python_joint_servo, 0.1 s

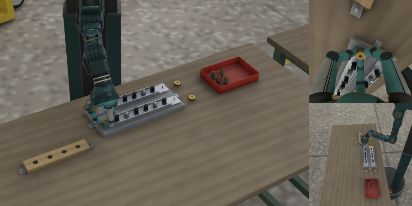R joints -4 -6 108 13 -64 161, 409 46 44, -1 0 -100, -93 -37 0, 20, tips 0 -18 152, 16 9 152, -15 9 152. Torso joints 813. Base. Camera 1784 60 1229, -77 9 -63, 8 100 4
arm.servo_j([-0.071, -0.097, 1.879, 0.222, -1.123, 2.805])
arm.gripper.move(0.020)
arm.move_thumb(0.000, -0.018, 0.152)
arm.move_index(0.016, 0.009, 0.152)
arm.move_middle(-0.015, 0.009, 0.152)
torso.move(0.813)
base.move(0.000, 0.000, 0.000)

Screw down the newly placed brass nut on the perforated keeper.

arm.servo_j([-0.027, -0.080, 1.862, 0.369, -1.190, 2.564])
arm.gripper.move(0.021)
arm.move_thumb(0.000, -0.019, 0.152)
arm.move_index(0.017, 0.010, 0.152)
arm.move_middle(-0.016, 0.010, 0.152)
